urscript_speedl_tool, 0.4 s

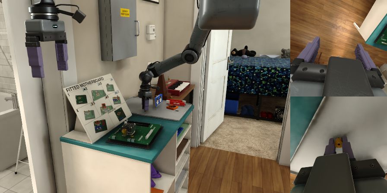R -1 511 1464, 0 100 0, -43 0 90, 21. L -247 102 605, 0 100 0, 24 0 97, 94. Base. Camera 1321, 0 28 96, 100 0 0

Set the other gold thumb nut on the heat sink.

speedl(in_tool([0.006, -0.008, -0.061, 0.00, 0.00, -0.07]), a=5) # right
rq_move(212) # right
speedl(in_tool([0.000, 0.000, 0.000, 0.00, 0.00, 0.00]), a=5) # left
rq_move(0) # left
set_base([0.000, 0.000, 0.000])
